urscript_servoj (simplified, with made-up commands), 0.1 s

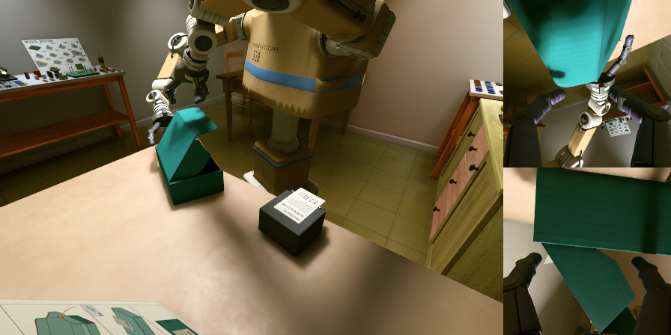R joints 71 41 -117 80 9 41 -33, 413 -100 99, 3 95 -31, -100 2 -7, 120, tips 0 -68 146, 0 68 147. L joints 109 13 -102 108 -42 3 6, 360 -56 242, 10 -59 -80, 99 -2 14, 56, tips 0 37 146, 0 -36 146. Torso joints 546. Base. Camera 543 675 465, -42 -73 -54, -87 49 2
right: servoj([1.2325, 0.7178, -2.0387, 1.4010, 0.1556, 0.7152, -0.5839])
right: rq_move(13)
right: set_thumb([0.000, -0.068, 0.146])
right: set_index([0.000, 0.068, 0.147])
left: servoj([1.9004, 0.2347, -1.7819, 1.8920, -0.7260, 0.0555, 0.1097])
left: rq_move(141)
left: set_thumb([0.000, 0.037, 0.146])
left: set_index([0.000, -0.036, 0.146])
set_torso([0.546])
set_base([0.000, 0.000, 0.0000])

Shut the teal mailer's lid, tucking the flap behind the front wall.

right: servoj([1.1871, 0.6710, -1.9988, 1.2932, 0.1232, 0.7971, -0.4755])
right: set_thumb([0.000, -0.069, 0.146])
right: set_index([0.000, 0.069, 0.146])
left: servoj([1.8680, 0.2179, -1.7967, 1.8781, -0.7130, 0.0253, 0.0910])
left: set_index([0.000, -0.036, 0.147])
set_base([0.000, 0.000, -0.0004])
